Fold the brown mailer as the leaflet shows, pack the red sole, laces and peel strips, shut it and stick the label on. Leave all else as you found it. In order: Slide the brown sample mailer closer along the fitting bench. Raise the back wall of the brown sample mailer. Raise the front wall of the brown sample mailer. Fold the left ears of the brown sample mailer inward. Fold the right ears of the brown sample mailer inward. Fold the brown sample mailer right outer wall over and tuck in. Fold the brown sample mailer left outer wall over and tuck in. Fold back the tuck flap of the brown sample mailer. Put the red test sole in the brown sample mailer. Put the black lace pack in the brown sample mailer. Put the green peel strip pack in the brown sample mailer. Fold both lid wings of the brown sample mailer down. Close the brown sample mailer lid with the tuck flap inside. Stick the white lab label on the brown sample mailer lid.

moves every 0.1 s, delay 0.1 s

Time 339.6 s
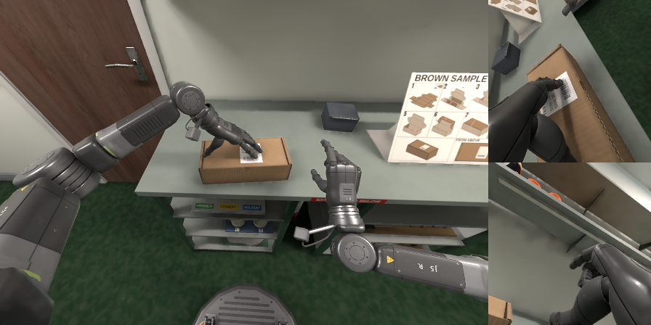C549 R549591331492529595509405530051t515502624i515592626m507543574r490540566l479539560e626588255 L488609350491600501401491490096t511530614i525369610m504351605r483363605l463380588e409575304 E503545

Lm500501502r501502502
Lm500503504r501502503
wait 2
Lm500502502
Li499501501m500501501
L499501499m500501500
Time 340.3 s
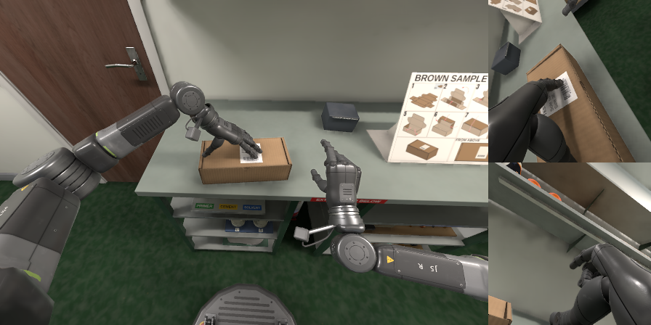C549 R549591331492529595509405530051t515502624i515592626m507543574r490540566l479539560e626588255 L488609350491600501401491490096t511530614i525369610m504351607r484365607l463380588e409575304 E503545

L497493499i498502502m500499498
L491489499m500498497
L483490499m500498498
L476494498m500499500
L473497497m500501501
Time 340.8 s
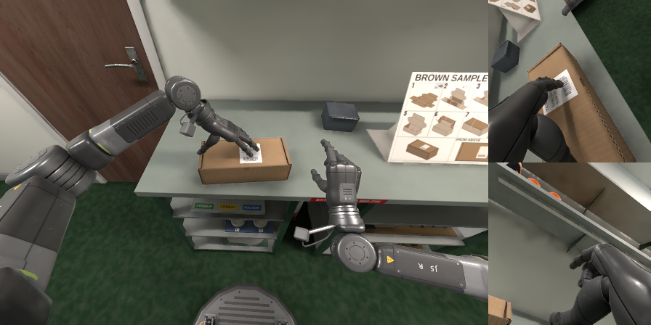C550 R549591331492529595509405530051t515502624i515592626m507543574r490540566l479539560e625588255 L482606350488599501401488490096t511530614i523371612m504349604r484365607l463380588e406573302 E503545

L478501498
L488506499m500501501
L497510499
L500512499
L500510499
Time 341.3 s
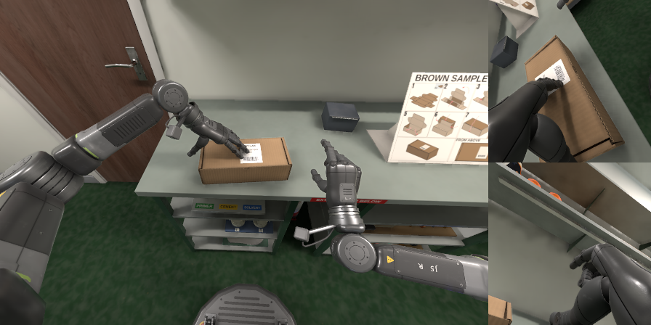C550 R549591331492529595509405530051t515502624i515592626m507543574r490540566l479539560e626588255 L477609349489599501401489490096t511530614i523370611m504350606r484365607l463380588e402575300 E503545

hold
hold
R500500501 Lm500501501
hold
Lm500502501r499500500
hold
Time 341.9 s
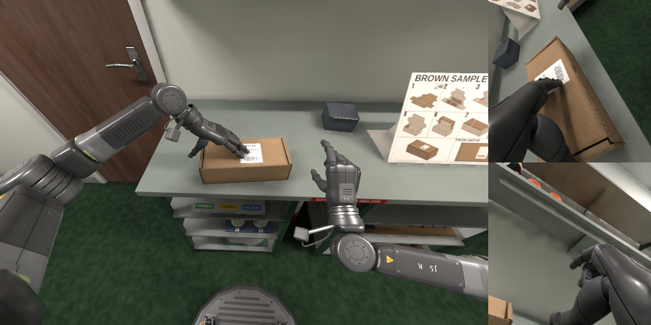C549 R549591331492529595509405530051t515502624i515592626m507543574r490540566l479539560e626588255 L477609350491600502401491490096t511530614i523369610m504351606r484365607l463380588e401576299 E503545

Lm501502501
Lm501500501r500501500
Lm501499500
Lm500500501r501500499
Lm499499500r501500500
hold
Lm498500500
Lm499496494
Lm499496494
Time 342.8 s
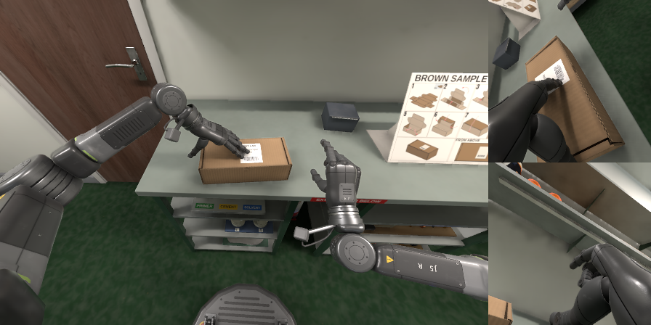C549 R549591331492529595509405530051t515502624i515592626m507543574r490540566l479539560e626588255 L477609350491600502401491490096t511530614i523369610m504349606r484365607l463380588e401576299 E503545

Lm500496495
Lm501503503
L501501499
L501493499m501504505
L501485500m500502502
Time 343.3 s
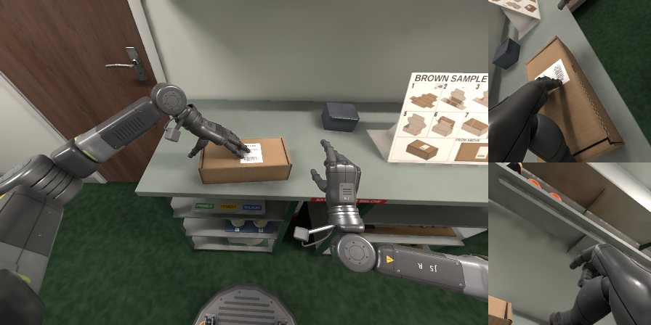C549 R549591331492529595509405530051t515502624i515592626m507543574r490540566l479539560e626588255 L477609349491600501401491490096t511530614i523369610m504349604r484365607l463380588e402575299 E503545

L501479500
L494478499e497486502
L482481496
L471483495
L468484495
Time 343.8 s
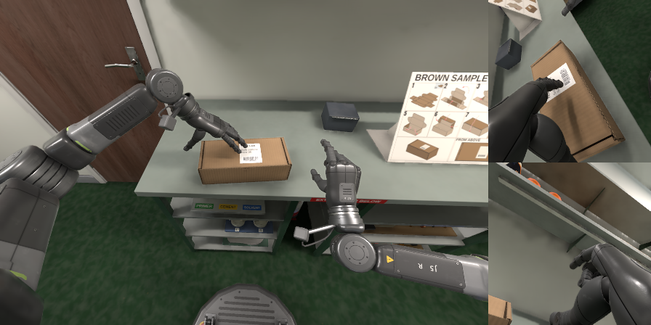C550 R549591331492529595509405530051t515502624i515592626m507543574r490540566l479539560e625588255 L472600349488599501401488490096t511530614i523371612m504351606r485365607l463380588e398570298 E503545

L468484495
L468484495
L474487496
L486493498
hold
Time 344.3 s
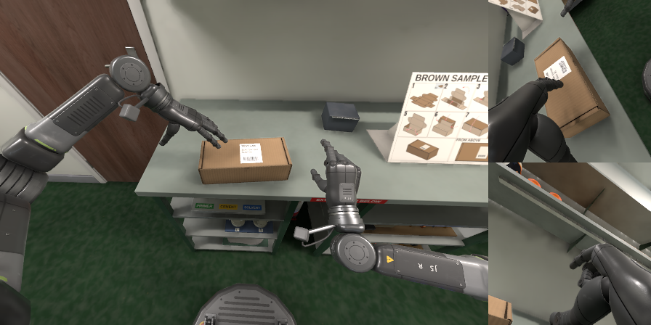C550 R549591331492529595509405530051t515502624i515592626m507543574r490540566l479539560e626588255 L459594347488599501401488490096t511530614i523371612m504351606r485365607l463380588e391567293 E503545

hold
L501499499
hold
hold
R499499498
hold
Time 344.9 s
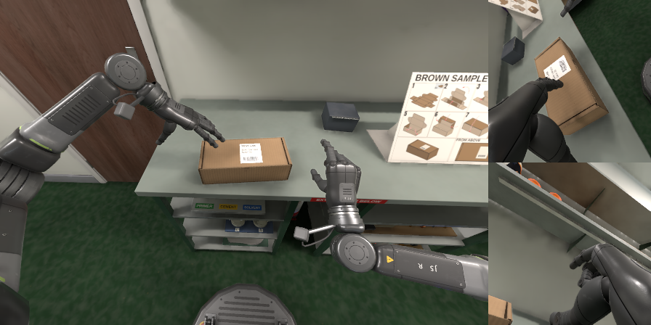C550 R549591331492529595509405530051t515502624i515592626m507543574r490540566l479539560e626588255 L458594347488599501401488490096t511530614i523371612m504351606r485365607l463380588e391567293 E503545

R500499498
hold
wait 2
L487497492
L474495486
L465493481
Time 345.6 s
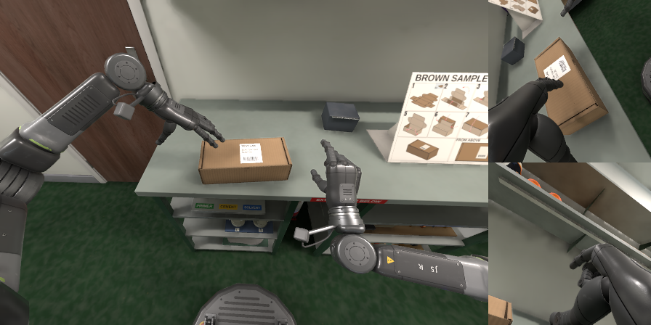C550 R549591331492529595509405530051t515502624i515592626m507543574r490540566l479539560e625588254 L456593345488599501401488490096t511530614i523371612m504351606r485365607l463380588e388567290 E503545

L465492480
L465492481
L466493481
L466493481e479490472
L468493482
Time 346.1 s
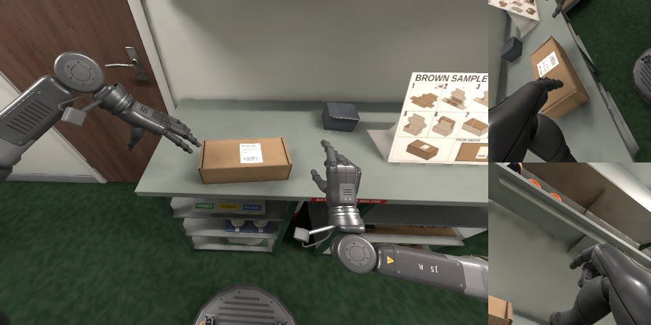C550 R549591331492529595509405530051t515502624i515592626m507543574r490540566l479539560e626588255 L439590336488599501401488490096t511530614i523371612m504351606r485365607l463380588e377565277 E503545

L479495488
L491498495
hold
hold
hold
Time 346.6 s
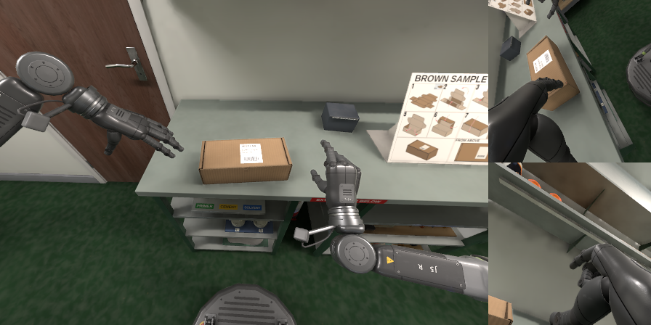C549 R549591331492529595509405530051t515502624i515592626m507543574r490540566l479539560e626588255 L432589332488599501401488490096t511530614i523371612m504351606r485365607l463380588e374563273 E503545

hold
hold
hold
hold
hold
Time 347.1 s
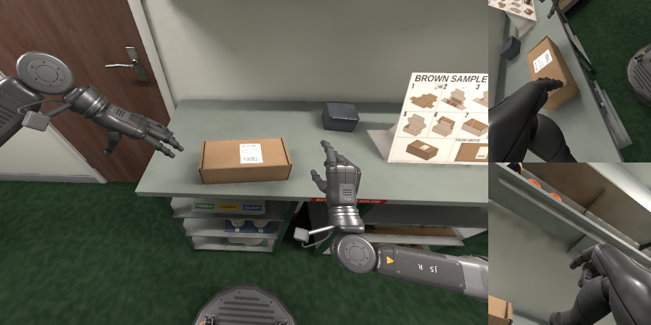C549 R549591331492529595509405530051t515502624i515592626m507543574r490540566l479539560e626588255 L432589333488599501401488490096t511530614i523371612m504351606r485365607l463380588e374563273 E503545

hold
hold
hold
hold
hold
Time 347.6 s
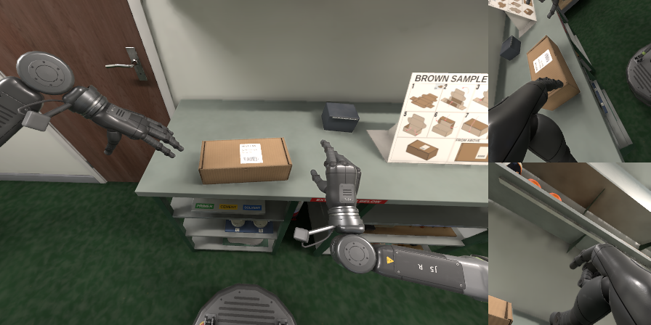C549 R549591331492529595509405530051t515502624i515592626m507543574r490540566l479539560e626588255 L432589333488599501401488490096t511530614i523371612m504351606r485365607l463380588e374563273 E503545

done
